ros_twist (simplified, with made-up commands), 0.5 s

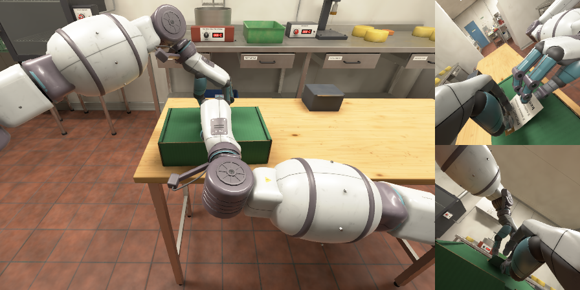R 759 12 121, 87 2 -50, 50 1 87, 15, tips 22 39 153, 30 75 154, 6 75 154. L 837 12 104, 1 0 -100, -4 100 0, 11, tips 21 -43 152, 29 -74 154, 6 -74 154. Base. Head 0 37. Camera 261 0 413, 80 0 -60, 0 -100 0

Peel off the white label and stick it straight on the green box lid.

right_twist: {linear: {x: 0.003, y: 0.000, z: 0.001}, angular: {x: 0.00, y: 0.10, z: 0.00}}
right_gripper: {position: 0.014}
right_thumb: {thumb_x: -0.002, thumb_y: 0.002, thumb_z: 0.000}
right_index: {index_x: 0.000, index_y: 0.000, index_z: 0.000}
right_middle: {middle_x: 0.000, middle_y: 0.000, middle_z: 0.000}
left_twist: {linear: {x: 0.000, y: 0.000, z: 0.000}, angular: {x: 0.00, y: 0.00, z: 0.00}}
left_gripper: {position: 0.012}
left_thumb: {thumb_x: -0.001, thumb_y: 0.017, thumb_z: 0.006}
left_index: {index_x: 0.000, index_y: -0.010, index_z: 0.004}
left_middle: {middle_x: -0.001, middle_y: -0.009, middle_z: 0.004}
cmd_vel: {linear: {x: 0.000, y: 0.000}, angular: {z: 0.000}}
head: {pan: 0.00, tilt: 0.00}
